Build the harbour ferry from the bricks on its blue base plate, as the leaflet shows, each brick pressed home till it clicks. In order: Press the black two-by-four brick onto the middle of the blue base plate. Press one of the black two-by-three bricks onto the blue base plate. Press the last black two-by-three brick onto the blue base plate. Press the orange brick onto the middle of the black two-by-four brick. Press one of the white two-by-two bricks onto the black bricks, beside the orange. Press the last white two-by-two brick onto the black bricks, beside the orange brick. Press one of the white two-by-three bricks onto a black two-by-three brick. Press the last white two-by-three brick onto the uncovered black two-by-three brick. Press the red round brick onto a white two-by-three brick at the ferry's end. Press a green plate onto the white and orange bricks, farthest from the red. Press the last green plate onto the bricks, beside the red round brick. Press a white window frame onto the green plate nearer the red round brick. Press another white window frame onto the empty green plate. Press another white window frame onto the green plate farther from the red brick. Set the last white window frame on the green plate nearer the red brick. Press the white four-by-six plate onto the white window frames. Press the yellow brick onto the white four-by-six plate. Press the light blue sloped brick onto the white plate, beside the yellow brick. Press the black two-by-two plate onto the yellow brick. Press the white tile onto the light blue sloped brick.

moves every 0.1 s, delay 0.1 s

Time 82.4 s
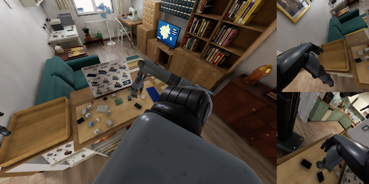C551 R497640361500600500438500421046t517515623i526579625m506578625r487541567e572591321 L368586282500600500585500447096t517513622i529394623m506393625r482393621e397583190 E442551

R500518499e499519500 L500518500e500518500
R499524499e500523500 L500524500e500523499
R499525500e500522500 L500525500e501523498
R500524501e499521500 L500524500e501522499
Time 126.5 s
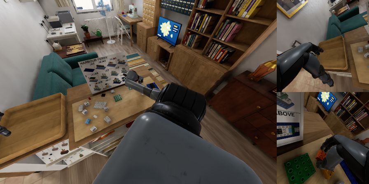C551 R496669416500600500558500581046t517516623i526578625m506578625r487540566e539608326 L368586282500600500585500447096t517513622i529394623m506393625r482393621e397583190 E442551

hold
Rt500503500i500498500m500497500
Rt500505500i500495500m500495500
Rm500495500
Rt500504500i500495500m500495500
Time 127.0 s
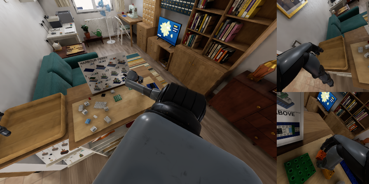C551 R496669416500600500558500581040t517519623i526575625m506575625r487540566e539608326 L368586282500600500585500447096t517513622i529394623m506393625r482393621e397583190 E442551

Rt500503500i500496500m500495500
Rt500503500i500496500m500495500
Rt500503500i500496500m500495500
Rt500503500i500496500m500495500
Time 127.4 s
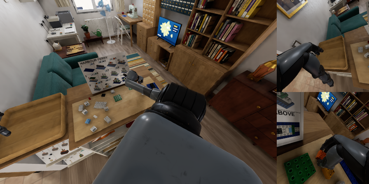C551 R496669416500600500558500581031t517522623i526570625m506569625r487540566e539608326 L368586282500600500585500447096t517513622i529394623m506393625r482393621e397583190 E442551

Rt500499500i500496500m500499500
Ri500501500m500499499
Rt501507499i500498499m500496498r500500499
Rt501515497i500495499m500493498r500500497
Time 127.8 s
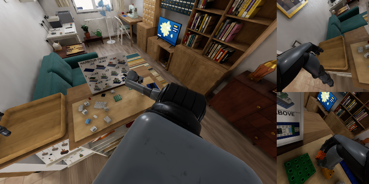C551 R496669416500600500558500581030t517521623i525568625m506567625r487540566e539608326 L368586282500600500585500447096t517513622i529394623m506393625r482393621e397583190 E442551

Rt502520495i499491498m500491497
Rt501518496r500500497
Ri499491498m500490497r500500497
Rr500500497
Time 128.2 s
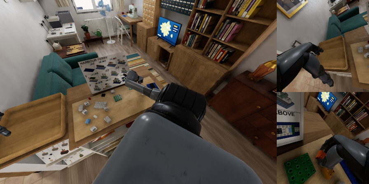C551 R496669416500600500558500581026t517524623i525568625m506567625r487540563e539608326 L368586282500600500585500447096t517513622i529394623m506393625r482393621e397583190 E442551

Rr500500497
R500499499t502518496r500500497
R500493499
R501485500r500501498
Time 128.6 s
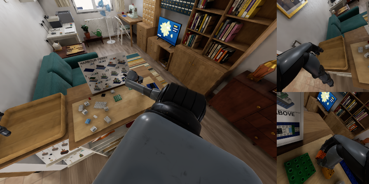C551 R496669416500600500558500581026t517524623i525567625m506566625r487540559e539608326 L368587282500600500585500447096t517513622i529394623m506393625r482393621e397583190 E442551

R507475498500502500500
R515471494500506500500
R530479489500511500500r500501499
R542490484500516500500e523501486
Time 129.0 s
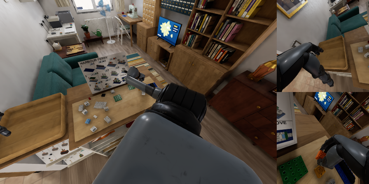C551 R501659414500600500563500578026t517524623i525567625m506566625r487541558e543607325 L368587282500600500585500447096t517513622i529394623m506393625r482393621e397583190 E442551

R548496481500518500500e524502483
R549496481500519500500e521502481
R549498481500519500500e518502481
R547499482500518499500
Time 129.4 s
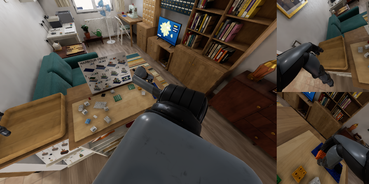C551 R521656407499600501581500558026t517524623i525567625m506566625r487542557e552608318 L368586282500600500585500447096t517513622i529394623m506393625r482393621e397583190 E442551

R539501485499515499500
R529504488499511500500
R517508493500507500500
R508510497
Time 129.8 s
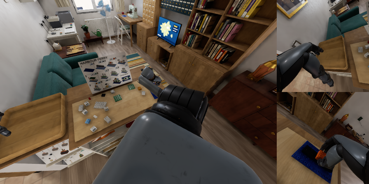C551 R536657401499600501591501541026t517524623i525567625m506566625r487542557e557609311 L368586282500600500585500447096t517513622i529394623m506393625r482393621e397583190 E442551

R502507499500501499500
hold
hold
hold
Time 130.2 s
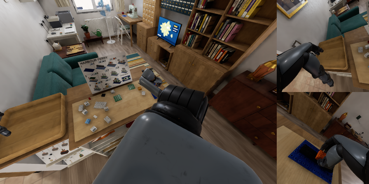C551 R537660400500600501592500540026t517524623i525567625m506566625r487542557e558610310 L368587282500600500585500447096t517513622i529394623m506393625r482393621e397583190 E442551

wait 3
R499502501499500500500
R499505500499500499500
R499506500
R500504499
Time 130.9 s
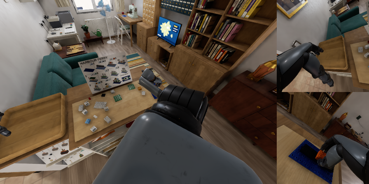C551 R537661401500600500592500540026t517524623i525567625m506566625r487542557e557610310 L368587282500600500585500447096t517513622i529394623m506393625r482393621e397583190 E442551

R500502498
R500501497
R501500497
R502500498
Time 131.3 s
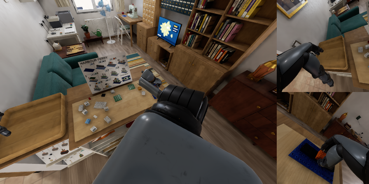C551 R537662400501600500592499540026t517524623i525567625m506566625r487542557e557610310 L368587282500600500585500447096t517513622i529394623m506393625r482393621e397583190 E442551

R502500500
R501500502
R500500502
R498500502
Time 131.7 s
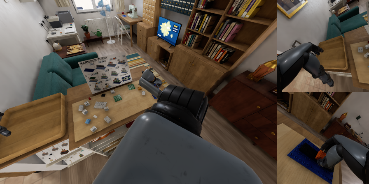C551 R537662400501600500592499540026t517524623i525567625m506566625r487542557e557610310 L368587282500600500585500447096t517513622i529394623m506393625r482393621e397583190 E442551

R499500500
hold
hold
hold
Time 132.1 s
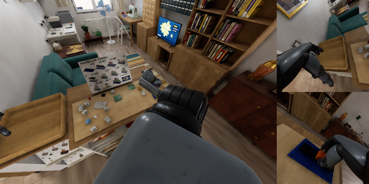C551 R537662400501600500592499540026t517524623i525567625m506566625r487542557e557610310 L368587282500600500585500447096t517513622i529394623m506393625r482393621e397583190 E442551

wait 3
R500502499t503527492i499486496m500487495r500501500
R500504499t504534487i499483494m500483493
R500507499t504534487
R500509500499500501500t504536486i498481494m500481492r500500499
R500511500
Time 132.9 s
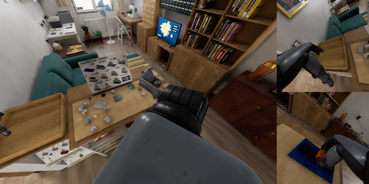C551 R537663400501600500592499540025t517525623i525567624m506566625r486543557e557610310 L368587282500600500585500447096t517513622i529394623m506393625r482393621e397583191 E442551

R500511500
hold
hold
hold
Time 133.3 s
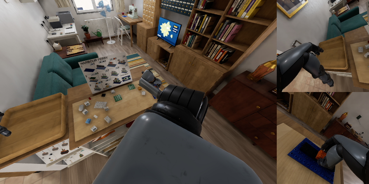C550 R537663401500600500592499540025t516525623i525567625m506566625r486543556e556610311 L368587282500600500585500447096t517513622i529394623m506393625r482393621e397583191 E442551

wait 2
R501505499e503498500
R501501499t503527491i499485496m500486495
R501501500t501510498i500495499m500495499
Rt500499500i500501500m500501500
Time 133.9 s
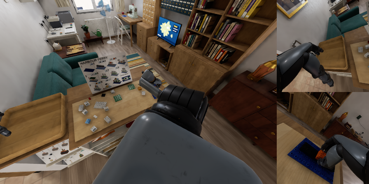C551 R537663400500600500592500540025t516524623i525567625m506566625r486543556e557610310 L368587282500600500585500447096t517513622i529394623m506393625r482393621e397583190 E442551

R500501499t500499500i500502500
Rt500499500i500502500m500502500
Rt500499500i500502500m500502500
Rt500496500i501505500m500506500r500499502
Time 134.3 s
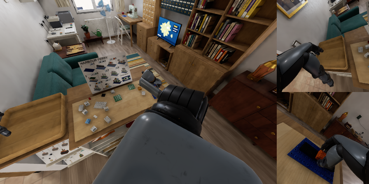C551 R537663400500600499592500540030t517522624i526569625m506568625r486543556e557610310 L368587282500600500585500447096t517513622i529394623m506393625r482393621e397583190 E442551

Rt500492500i501508500m500510500r500499505
Rt500494500m500508500r500498507
Rt500497500r500498506
Rm500501499r500499505
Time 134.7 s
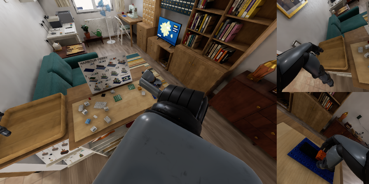C551 R537663400500600499592500540045t516516624i526577625m506577625r487541562e557610310 L368587282500600500585500447096t517513622i529394623m506393625r482393621e397583190 E442551

Rr500500504
hold
hold
hold
R500490500t500499500i500501500m500501500
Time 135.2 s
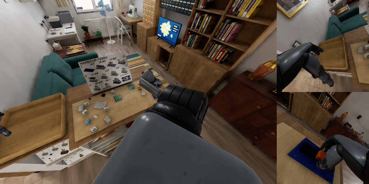C551 R537663400500600499592500540045t516516624i526577625m506578624r487540567e557610310 L368587282500600500585500447096t517513622i529394623m506393625r482393621e397583190 E442551

R500481500500499500500
R497474499500493500500
R494474498500485500500
R492483496500477500500
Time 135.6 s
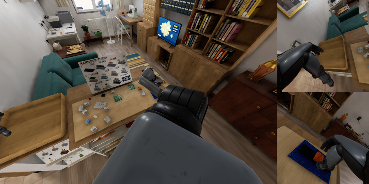C551 R537657400500600499590500544046t516515624i526578625m506579624r487540567e559609310 L368587282500600500585500447096t517513622i529394623m506393625r482393621e397583190 E442551

R491493495500472500500e527487488
R490498495500469500500e528484488
R489500496500468500500e526483488
R489500496500469501500e524483489
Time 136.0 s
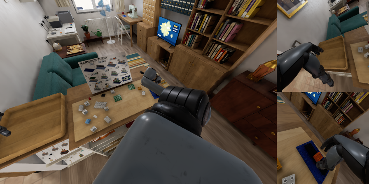C551 R533652398501600499567500575047t516515624i526578625m506579624r487540567e569603306 L368586282500600500585500447096t517513622i529394623m506393625r482393621e397583190 E442551

R488500495500469501500e522482490
R488500495501469501500e521480492
R489501495501468501500
R490503496500468501500
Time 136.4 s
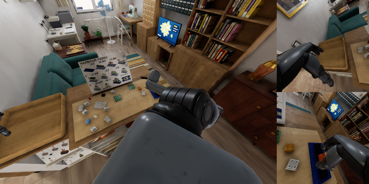C551 R528652396501600500526500597047t516515624i526578625m506579624r487540567e579596302 L368586282500600500585500447096t517513622i529394623m506393625r482393621e397583190 E442551

R489504496500469500500
R489504496500469500500
R489505496500469501500
R489505496500469501500e511465518
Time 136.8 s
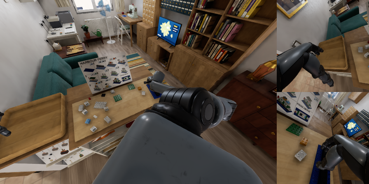C551 R523654394501600500480500598047t516515624i526578625m506579624r487540567e585586303 L368586282500600500585500447096t517513622i529394623m506393625r482393621e397583190 E442551

R489504496500469501500e508459525
R489505496500469501500e502453533
R489505496500470501500e493447541
R492504497500476501500e488453537
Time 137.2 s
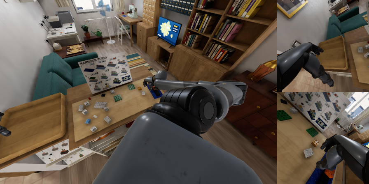C551 R518655392501600500438500578047t516515624i526578625m506579624r487540567e588570313 L368586282500600500585500447096t517513622i529394623m506393625r482393621e397583190 E442551

R494502498500483500500e486463529
R495501498499487500500e482465528
R495501498499488500500e470457535
R495502498500488500500e453449542
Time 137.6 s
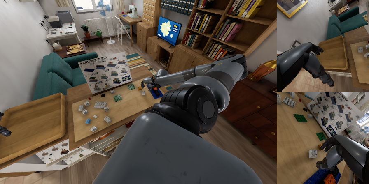C551 R515657391500600500418500557047t516515624i526578625m506579624r487540567e582552326 L368587282500600500585500447096t517513622i529394623m506393625r482393621e397583190 E442551

R494504498500486500500e446457539
R493503499500484500500e460479526
R494500499500483500500e484498511
R495501497500482501500
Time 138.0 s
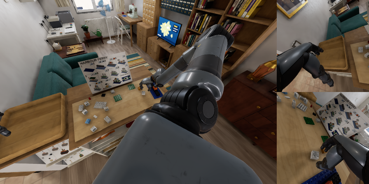C551 R513658390500600501408500539047t516515624i526578625m506579624r487540567e564537341 L368587282500600500585500447096t517513622i529394623m506393625r482393621e397583190 E442551

R495504494499478501500
R493505494499477500500 L501499500
R494504496499484499500
hold
